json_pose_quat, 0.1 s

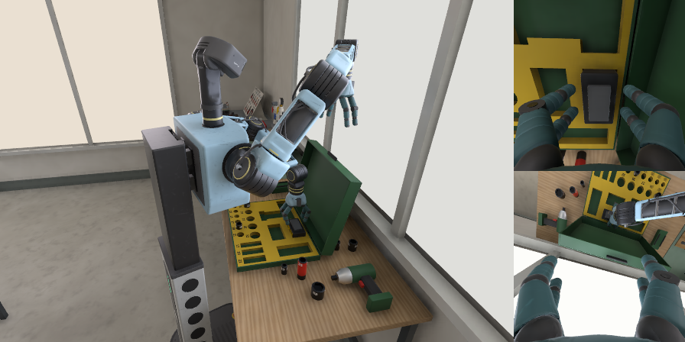R 491 -75 533, 0 0 -100, 0 100 0, 112, tips 19 -66 131, 19 66 131, -19 66 131, -19 -66 131. L 399 13 71, 0 -3 -100, 95 -30 1, 64, tips 18 40 130, 19 -40 131, -19 -40 131, -19 40 131. Base. Camera -221 -790 812, 42 79 -45, 88 -48 -1
{"right": {"position": [0.491, -0.075, 0.533], "rotation": [0.001, 0.000, -1.000, 0.000], "gripper": 0.112, "thumb": [0.019, -0.066, 0.131], "index": [0.019, 0.066, 0.131], "middle": [-0.019, 0.066, 0.131], "ring": [-0.019, -0.066, 0.131]}, "left": {"position": [0.399, 0.013, 0.071], "rotation": [0.012, 0.806, 0.592, -0.011], "gripper": 0.064, "thumb": [0.018, 0.040, 0.130], "index": [0.019, -0.040, 0.131], "middle": [-0.019, -0.040, 0.131], "ring": [-0.019, 0.040, 0.131]}, "base": [0.000, 0.000, 0.000]}

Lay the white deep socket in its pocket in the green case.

{"left": {"position": [0.395, 0.043, 0.100], "rotation": [0.005, 0.817, 0.576, 0.021], "gripper": 0.065, "index": [0.019, -0.041, 0.131], "middle": [-0.019, -0.039, 0.131]}}
